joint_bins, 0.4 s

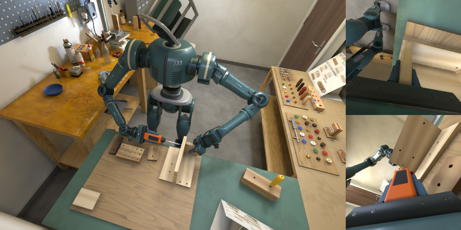R joints 24 38 -67 90 -27 43 -71, 346 6 105, 1 100 -1, 64 -1 -76, 42. L joints 50 71 -83 112 -87 48 120, 346 230 76, 0 -49 -87, 100 0 0, 18. Torso joints 481. Base. Camera 907 216 978, -66 -14 -74, -26 96 5

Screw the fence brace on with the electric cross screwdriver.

129 126 127 128 127 126 129 74 128 128 128 128 128 128 128 1 128 128 128 128
